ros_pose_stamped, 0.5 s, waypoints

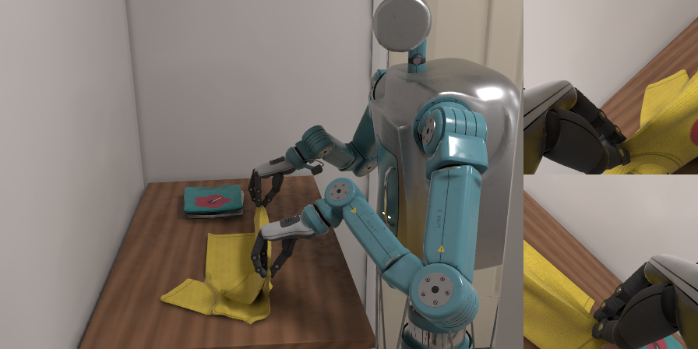R 430 -197 104, 30 0 -95, 95 1 30, 0, tips 15 36 125, 22 50 126, 6 50 126. L 429 190 104, 31 0 -95, -95 -1 -31, 0, tips 15 -35 125, 21 -49 125, 5 -51 125. Base. Camera 458 1301 683, -2 -95 -32, -100 3 -3
right_pose: {position: {x: 0.4300, y: -0.1966, z: 0.1039}, orientation: {x: 0.695, y: 0.702, z: 0.109, w: 0.108}}
right_gripper: {position: 0.0000}
right_thumb: {thumb_x: 0.0148, thumb_y: 0.0361, thumb_z: 0.1246}
right_index: {index_x: 0.0215, index_y: 0.0499, index_z: 0.1255}
right_middle: {middle_x: 0.0055, middle_y: 0.0501, middle_z: 0.1257}
left_pose: {position: {x: 0.4289, y: 0.1896, z: 0.1039}, orientation: {x: -0.701, y: 0.695, z: -0.110, w: 0.111}}
left_gripper: {position: 0.0000}
left_thumb: {thumb_x: 0.0154, thumb_y: -0.0354, thumb_z: 0.1251}
left_index: {index_x: 0.0212, index_y: -0.0493, index_z: 0.1253}
left_middle: {middle_x: 0.0054, middle_y: -0.0511, middle_z: 0.1253}
base: {forward: 0.0000, left: 0.0000, turn_left: 0.000}

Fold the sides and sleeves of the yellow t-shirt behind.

right_pose: {position: {x: 0.4300, y: -0.1966, z: 0.1028}, orientation: {x: 0.695, y: 0.702, z: 0.109, w: 0.108}}
right_thumb: {thumb_x: 0.0189, thumb_y: 0.0667, thumb_z: 0.1108}
right_index: {index_x: 0.0186, index_y: 0.0292, index_z: 0.1156}
right_middle: {middle_x: 0.0051, middle_y: 0.0399, middle_z: 0.1202}
left_pose: {position: {x: 0.4289, y: 0.1897, z: 0.1029}, orientation: {x: -0.701, y: 0.695, z: -0.110, w: 0.112}}
left_thumb: {thumb_x: 0.0192, thumb_y: -0.0682, thumb_z: 0.1103}
left_index: {index_x: 0.0187, index_y: -0.0295, index_z: 0.1155}
left_middle: {middle_x: 0.0051, middle_y: -0.0415, middle_z: 0.1201}
base: {forward: 0.0000, left: -0.0002, turn_left: 0.000}
